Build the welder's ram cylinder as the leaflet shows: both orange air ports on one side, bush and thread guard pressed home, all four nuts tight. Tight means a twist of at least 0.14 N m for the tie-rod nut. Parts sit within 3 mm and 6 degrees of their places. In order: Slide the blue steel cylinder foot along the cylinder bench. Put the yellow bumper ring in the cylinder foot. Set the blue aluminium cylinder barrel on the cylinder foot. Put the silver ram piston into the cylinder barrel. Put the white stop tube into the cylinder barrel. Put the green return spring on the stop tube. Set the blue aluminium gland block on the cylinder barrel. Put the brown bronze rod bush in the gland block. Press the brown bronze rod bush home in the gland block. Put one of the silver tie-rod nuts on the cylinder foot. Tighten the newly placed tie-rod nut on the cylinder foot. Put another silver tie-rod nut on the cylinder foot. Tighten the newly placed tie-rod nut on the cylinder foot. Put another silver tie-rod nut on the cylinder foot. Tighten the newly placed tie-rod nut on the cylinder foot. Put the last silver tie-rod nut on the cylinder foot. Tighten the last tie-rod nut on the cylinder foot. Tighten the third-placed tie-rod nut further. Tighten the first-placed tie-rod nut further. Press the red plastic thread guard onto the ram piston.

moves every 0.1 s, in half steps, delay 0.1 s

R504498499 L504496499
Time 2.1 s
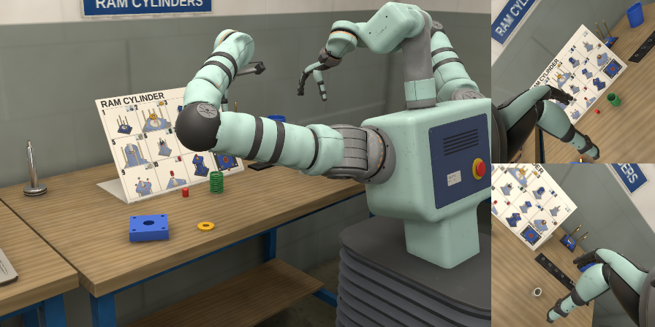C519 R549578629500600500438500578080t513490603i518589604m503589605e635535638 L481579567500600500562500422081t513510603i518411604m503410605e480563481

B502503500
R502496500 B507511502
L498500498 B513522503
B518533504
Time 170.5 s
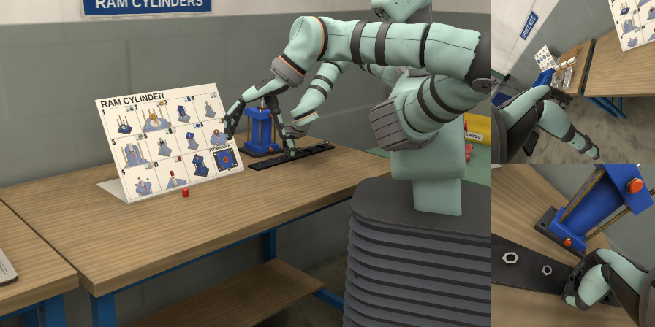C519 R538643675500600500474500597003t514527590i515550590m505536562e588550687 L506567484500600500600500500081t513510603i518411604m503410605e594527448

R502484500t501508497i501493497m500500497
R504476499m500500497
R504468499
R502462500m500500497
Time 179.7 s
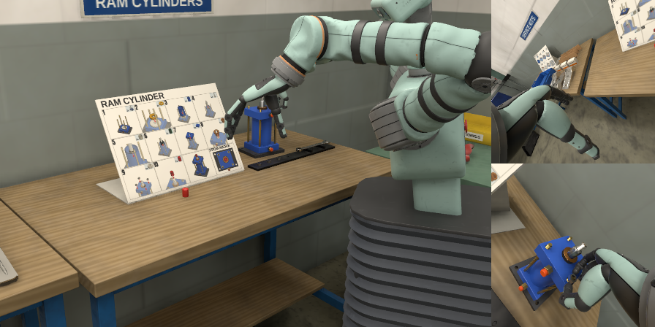C519 R527604693500600500422500563011t514522591i515556591m505537562e616538691 L506567485500600500600500501081t513510603i518411604m503410605e594527448

hold
Rt500503500i500498501
R504498499500502500500t500505500i500495501
R504498499500504500500i500495500
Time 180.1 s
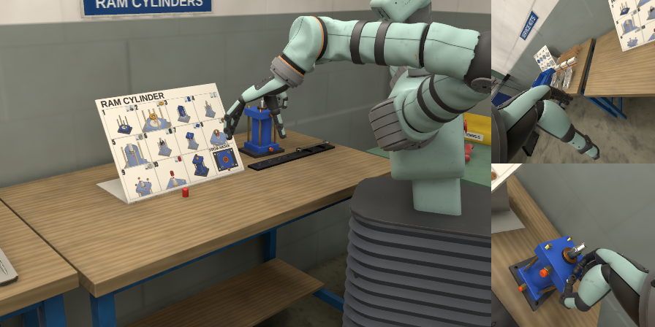C519 R527604693500600500423500564009t514524591i515555592m505537562e616538691 L506567485500600500600500500081t513510603i518411604m503410605e594527448

R502496500498504500500i500495500
R500496500498508500500
R502498498500536500500t500501500i500498500
R502498498502568500500t501501498i501496498
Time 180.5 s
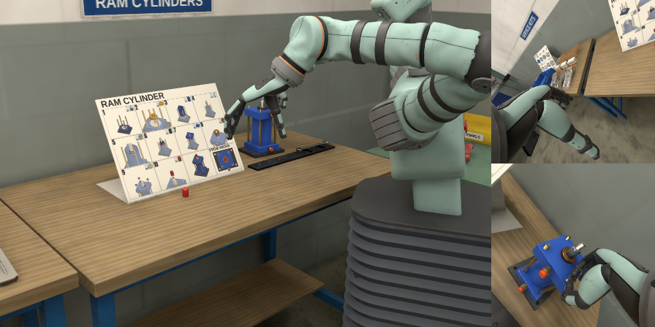C519 R527604693500600499432501573004t514527591i515551592m505537562e613537691 L506567485500600500600500501081t513510603i518411604m503410605e594527448

R502496498500588500500t501508495i502490494m500500498e426476477
R502496498500598500500t502513492i503486491m500500497
R502496498502602500500t501511494i502489493
R501496496502604498500t502510496i502490496m500500497
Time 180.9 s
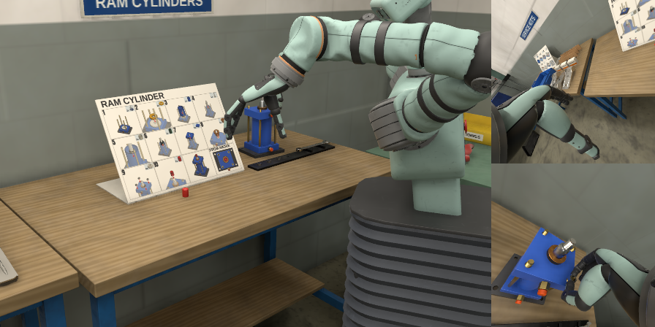C519 R527605693499600499497501600002t514528589i516548590m505537560e597533685 L506567485500600500600500501081t513510603i518411604m503410605e594527449

R502494498502604498500t502508497i501492497
R502496498502602500500t502507497i499493497m500500497
R500496498502602500500t503505498i499495498
R500496498500602500500t502504498i499497498m500500497
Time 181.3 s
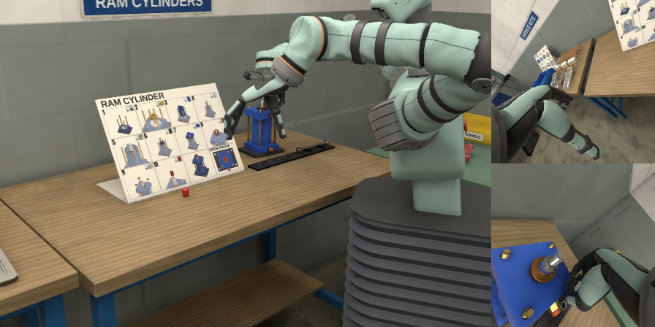C519 R528604693500600500568500573002t514527590i516548592m505537557e581535678 L506567485500600500600500501081t513510603i518411604m503410605e595527449

R500498498500594500500t502503499i500498499
R502498498500580500500t502502499i500498499m500501498
R502496498500548500500t501501499i500498499m500500501
Ri500499499m500500502
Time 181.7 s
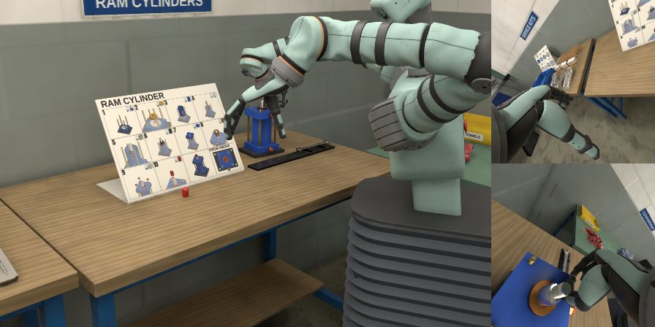C519 R527604692500600500597500525004t515527590i515549592m505537554e574540675 L506567485500600500600500500081t513510603i518411604m503410605e595527449

R502498500500502500500t501500500m500500503
Rm500500503
Rm500500502
Rt500501500i500499500m500500499
R502498500500494500500t499500500i500501500
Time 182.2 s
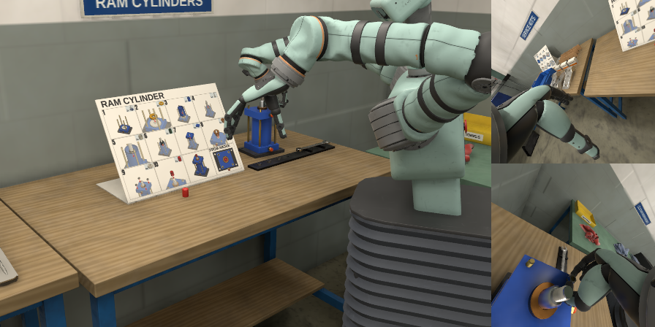C519 R527604692500600500597500524004t515526591i515550592m505537558e574540675 L506567485500600500600500501081t513510603i518411604m503410605e595527449

R502498502500464500500t500499500
R502496502500432500500t500498500i500502500
R504496499500412500500t500497500i500503500
R504496499500402500500t499496500i499506500m500500501
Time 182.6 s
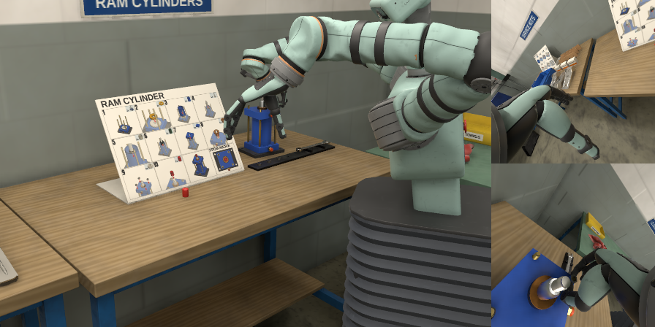C519 R527605693500600500582500557006t515525591i515551592m505537556e579535677 L506567485500600500600500500081t513510603i518411604m503410605e595527449

R504496501500398500500m500500503
R503498504500398500500t500499500m500500505
R503498504498398500500i500501499
R502498502498400500500m500500503
